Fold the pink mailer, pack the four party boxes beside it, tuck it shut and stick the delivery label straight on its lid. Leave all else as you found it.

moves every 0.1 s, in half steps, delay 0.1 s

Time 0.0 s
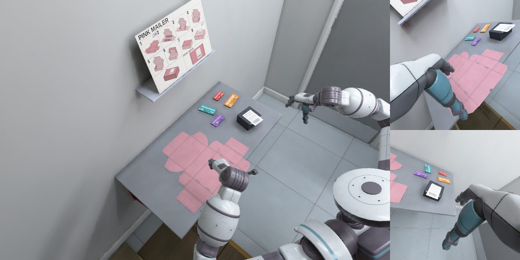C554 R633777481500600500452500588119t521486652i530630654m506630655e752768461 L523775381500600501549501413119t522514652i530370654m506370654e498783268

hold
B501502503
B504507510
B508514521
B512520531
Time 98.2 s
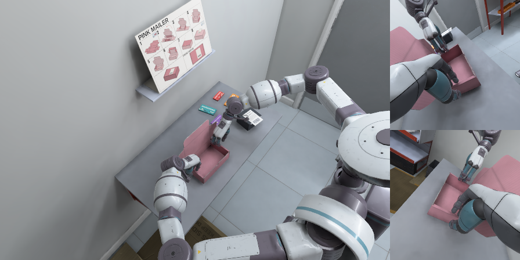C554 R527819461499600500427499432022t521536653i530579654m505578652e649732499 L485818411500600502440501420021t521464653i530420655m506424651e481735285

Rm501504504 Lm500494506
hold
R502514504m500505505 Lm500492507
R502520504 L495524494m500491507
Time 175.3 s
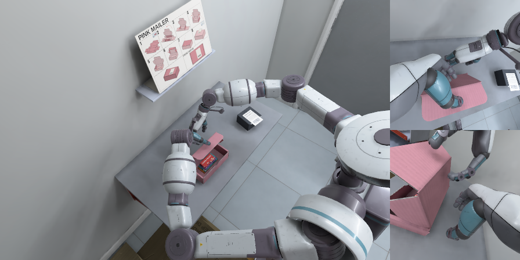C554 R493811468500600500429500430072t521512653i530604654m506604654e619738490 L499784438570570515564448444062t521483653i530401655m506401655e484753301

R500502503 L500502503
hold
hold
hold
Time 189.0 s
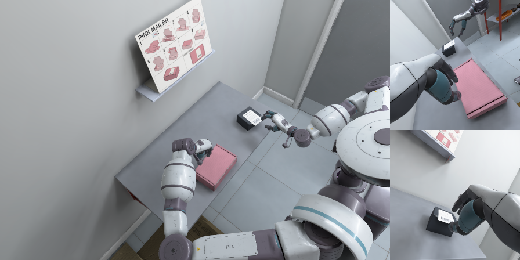C554 R598812490454570554468430564032t521532653i530584655m506585654e726740482 L501795421500600500438500422029t522467653i530418655m506418654e481740291

R474536530507510517500t500502500i500497499m500499500
R469518534504504508500t500498501i500500501
R471508534500502503500t500501500i500498500m500497500
R482502522t500503500i500496500m500496500
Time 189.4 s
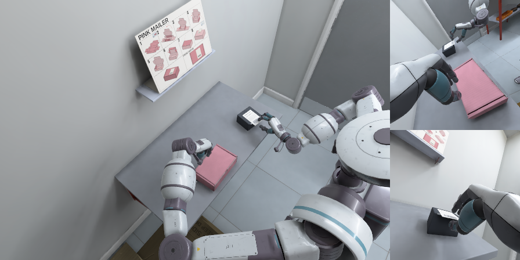C554 R593820495449559562485422561027t521535653i530581654m506584654e718754482 L500795421500600500438500422029t522467653i530418655m506418654e481740291

Rt500504500i500494500m500496500
Rt500504500m500496500
Rt500503500i500495500m500496500
Rt500503500i500494500m500496500
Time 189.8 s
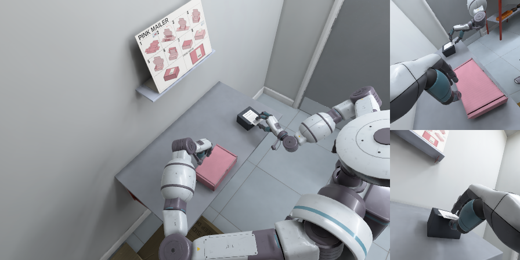C554 R590820499448559562485422561020t521538653i530576655m506579654e717755482 L501795421500600500438500422029t522467653i530418655m506418654e481740291

Rt500503500i500494500m500496500
Rt500504500i500494500m500496500
Rt500504500i500494499m500496500
Rt500504500i500495499m500496500
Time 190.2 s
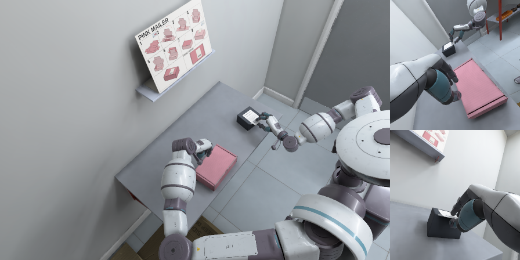C554 R590820499448559562485422561011t522541653i530570655m506575654e717755482 L500795421500600500438500422029t522467653i530418655m506418654e481740291

Rt500504500i500497500m500499500
Rt500505498i500498499m500499499
Rt501515494i500491496m500495497
Rt503524491i499485493m500491496
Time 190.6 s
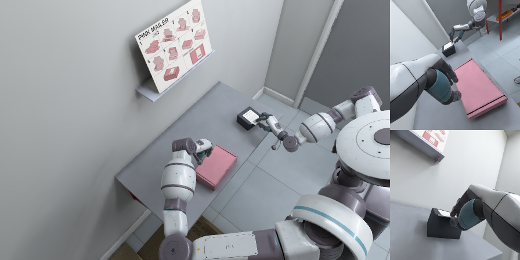C554 R590820499448559562485422561004t522545653i530565654m506573655e717754482 L501795421500600500438500422029t522467653i530418655m506418654e481740291

Rt503524490i499484492m501489495
hold
Rt503521491i500483492
hold
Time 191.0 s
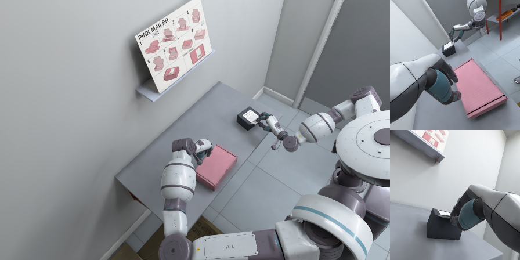C554 R590820499448558563485422561000t522549651i529564653m506573654e717755482 L500795421500600500438500422029t522467653i530418655m506418654e481740291

hold
R503484500
R503462500
R507446493
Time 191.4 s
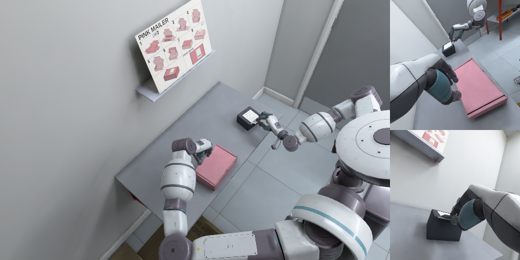C554 R590818499448559562485422561000t522550651i530563653m507570653e717754483 L500795421500600500438500422029t522467653i530418655m506418654e481740291

R511440488t502517494i499486494m500495498e515462506
R517436480t502512496i499489495m499497499e518458505 L501500498
R518434471
R510434458502498501500
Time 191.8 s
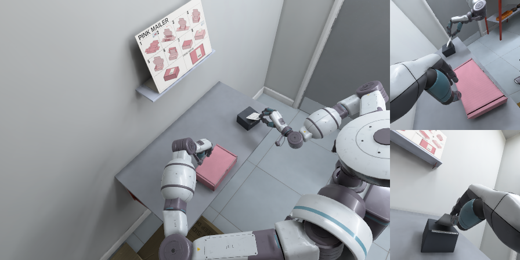C554 R593804496449559562485423562000t522550651i530563653m506569653e721746483 L501795421500600500438500422029t522467653i530418655m506418654e481740291

R493440447t502515494i500487494m500496498
R467460435502496501500t503518493i500485493m501495498
R441484427503494502500t503521491i499483492m501494497
R427498422505492503500t502518493i498486494m501495498e426584504
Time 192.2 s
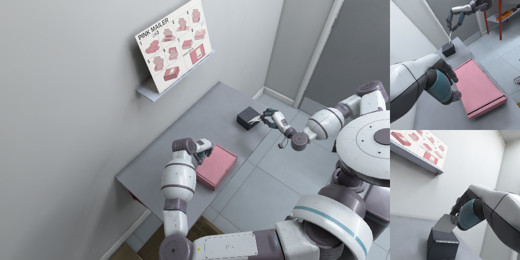C554 R591794485447558562485422561000t522550651i531563653m506569653e721746484 L501795421500600500438500422029t522467653i530418655m506418654e481740291

R425502423504492505500t502520492i497484493m500493497e418584501
R425502423502492504500t501514495i498488495m500495498e416582495
R427504422503492502500t501513496m500496499e415582489
R427502422502492504500e414580484
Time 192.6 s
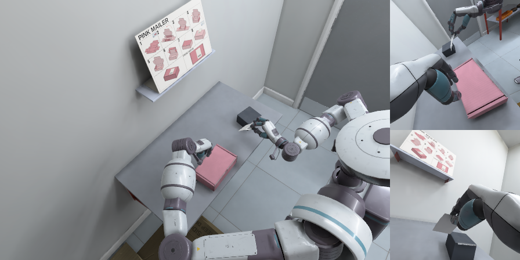C554 R572794467442555560483420558000t522549651i530563654m506569653e704764484 L500795421500600500438500422029t522467653i530418655m506418654e481740291

R427502422502492504500e410576479
R426500424502492504500e408568475
R426502424503492502500e409562470
R427502422503492502500e408558467
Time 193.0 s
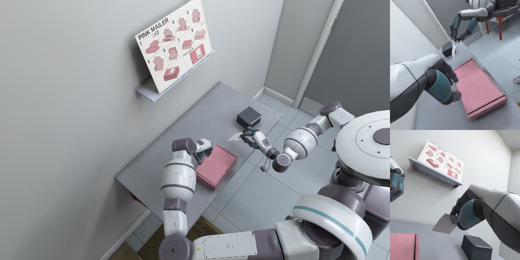C554 R556794450438553558482418555000t522549652i530563654m506569654e684781480 L500795421500600500438500422029t522467653i530418655m506418654e481740291

R427502422504492505500e409554463
R427504422502492504500e410548461
R427502422502492504500t502515494i499487494m500495497e412542458
R427504422502492504500t502513495m500496498e413538456
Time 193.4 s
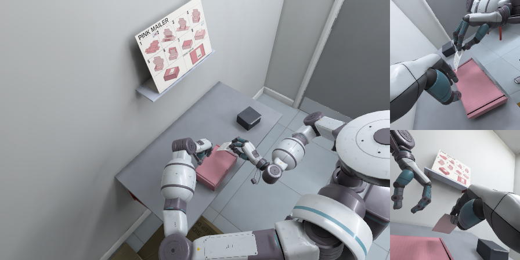C554 R540794433433550556481417552000t522549652i530563654m506569654e664793472 L501795421500600500438500422029t522467653i530418655m506418654e481740291

R431508427504492505500e421534457
R445524447507494507500t503516494i499486494m501495498e445526464
R461538468509496511500t503519493i499484493e471518472
R482530487t503522491i498482492m501493497
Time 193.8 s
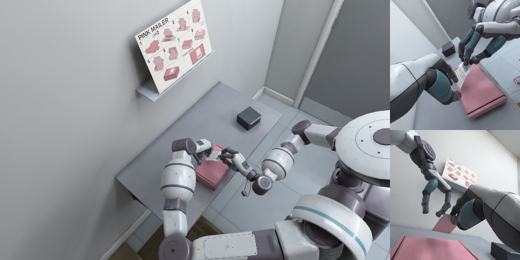C554 R526798419429544555483413547000t522549652i531563654m506569653e647800463 L500795421500600500438500422029t522467653i530418655m506418654e481740291

R496512495502498504500t502516494i498487494m500495498
Rt501513495i495490495m500496498
hold
R499502502 L502502501
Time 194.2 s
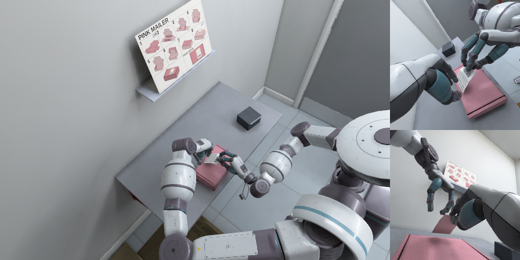C554 R524800418427540555486412545000t521549652i531562653m506570654e646802461 L501795421500600500438500422029t522467653i530418655m506418654e481740291

R496514502501506498500 L509508509
R494528501503512495500e497530466 L517516514
R500536497502510497500t505514495e514540456 L521520519
R507536493t505515494i499488494m500495497e522530469 L521518519
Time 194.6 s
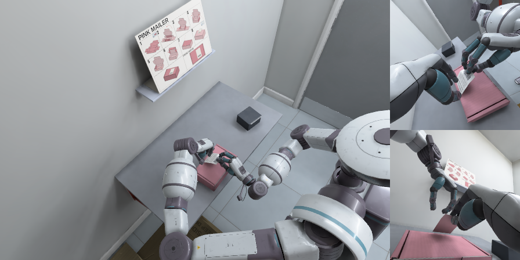C554 R524804419431541559486412545000t520549652i530562653m506569654e646804458 L503798423500600500438500422029t522467653i530418655m506418654e481741292

R510532492502500501500t505514495i499489495e516514484 L521514519
R513532492m500495498e511508491 L523520519
R510532492e510508492 L523522519
R509528494e507506493 L519518518
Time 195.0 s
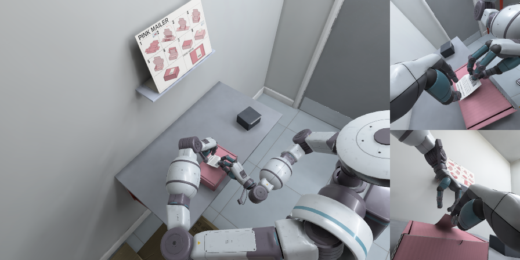C554 R526811417431540560487411544000t520549652i529562653m506569653e649809453 L508802427500600500438500422029t522467653i530418655m506418654e481743297

R506518495 L510510510
hold
hold
hold
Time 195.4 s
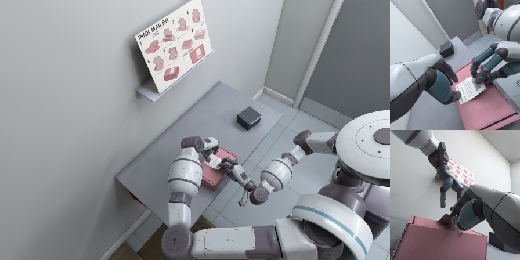C554 R527814416431540560487411544000t520549652i529562653m506569654e650810452 L510803429500600500438500422029t522467653i530418655m506418654e481744299

R502500504500496500500
R506500509500492500500
L502500501
hold
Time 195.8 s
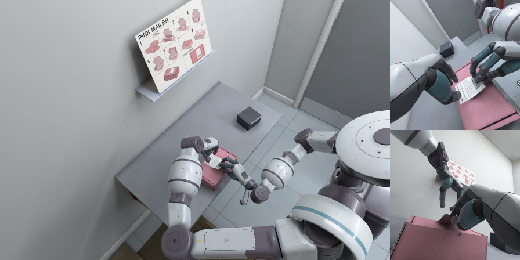C554 R528814417429540558485411544000t520549652i529562653m506569654e652809454 L510803429500600500438500422029t522467653i530418655m506418654e481744299

R501500498500498500500
hold
R500500500
Rt506514496
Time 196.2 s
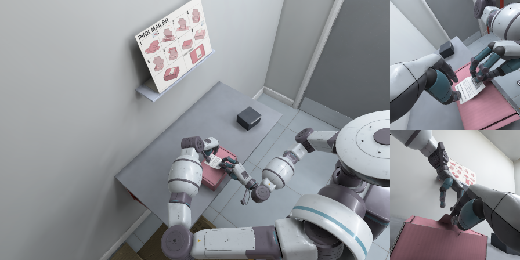C554 R528814417429540557485411544000t520549652i529562653m506569654e653808455 L510803429500600500438500422029t522467653i530418655m506418654e481744299

L502504501
L502524504
L504544505
L504550505
L502544504e505514506
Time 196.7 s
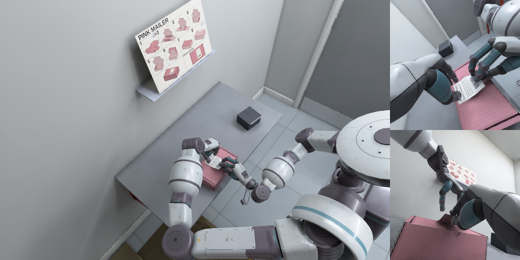C554 R528815417429541557485411544000t521549652i529562653m506569654e653808455 L510808430500600500437500422029t522467653i530418655m506418654e482747300

L502534501
L502524501
L500522500
L500520500
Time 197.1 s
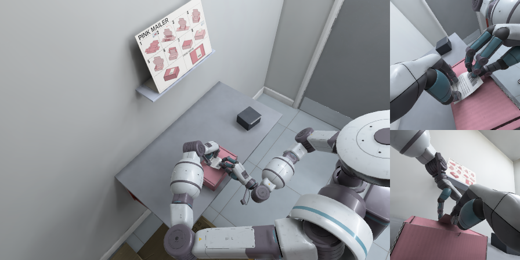C554 R528814417429540557485411544000t521549652i529562653m506569654e653808455 L511815430500600500438500422029t522467653i530418655m506418654e483750301

Lt499500500
Rt506515494i500487494 L501514498
Rt506514495i500488495 Lt499499500
Rt507517494i500486494
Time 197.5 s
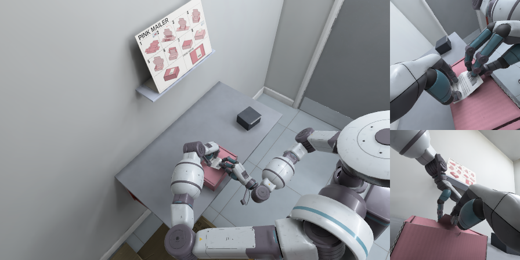C554 R528815417429540557485411544000t521549652i529562653m506569654e653808455 L511817430499600500438500422028t522467653i529418654m506418654e483750301

Rt507519493i500484493m501494497 Lt498499500i501499500
Rt507522491i500483492m501493497
Rt505517494i499487494m500495498 Li501499501
Rt500506498i496496498m500499499
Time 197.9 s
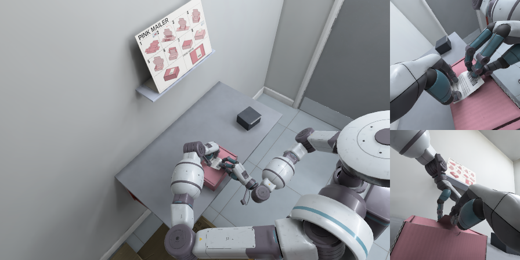C554 R528815417429540557485411544000t523549652i534561653m506569653e653808455 L511817430499600500438499422028t522467653i530419654m506418654e483750301

Rt498500500i494502500m499501500 Li500498501
Rt499499500m500502500 Lm500500501
Rt500499500i499501500
Rt500499500i499501500m500502500
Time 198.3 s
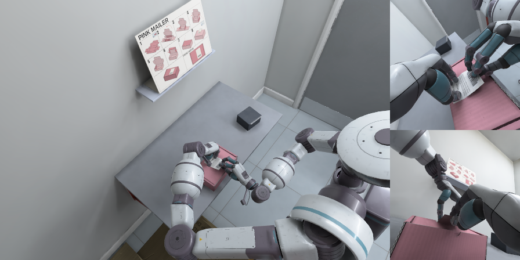C554 R528815417429540557485411544000t521548652i530563654m506570654e653808454 L511817430500600500438500422028t522467653i530419655m506418654e483750301

Rt500497500i499504500m500503500
Rt500493500i500509500m500506500 Lt498498500i500497500
Rt500491500i500510501m500504501
Rt501492500i500508501
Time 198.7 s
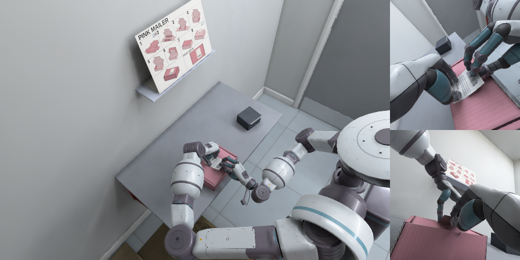C554 R528814417429540557485411544004t521545652i529566653m506572653e653808455 L511817430500600500438500422028t522467653i530419655m506418654e483750301

Rt501494501m500501501
R497500500t502496501i500502500
Rt502495501i500504500m500503500 Lt497498500i499500500m500499500
R501498498 Li500501500
